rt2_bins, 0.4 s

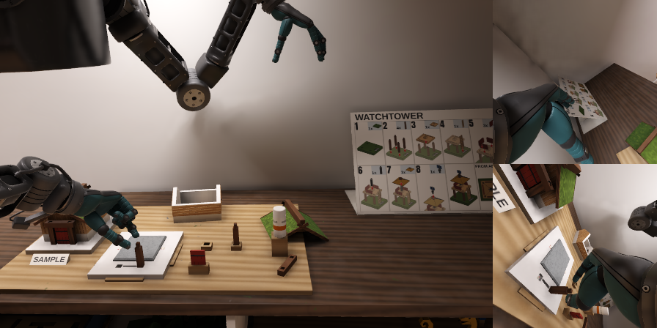R 111 -16 92, 62 -2 -79, 8 100 3, 15, tips 15 26 124, 15 68 125, 6 44 73, -10 40 66. L 487 315 432, 0 0 -100, -100 0 0, 96, tips 15 12 123, 21 -106 124, 4 -106 125, -13 -107 122. Base. Camera 405 -710 456, -6 96 -29, 100 5 -4

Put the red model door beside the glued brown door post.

0 183 125 139 124 129 138 228 128 129 128 128 127 128 128 128 128 128 128 128 128 128 128 128 128 128 0 128 128 128 128 128 128 128 128 128 128 128 128 128 128 128
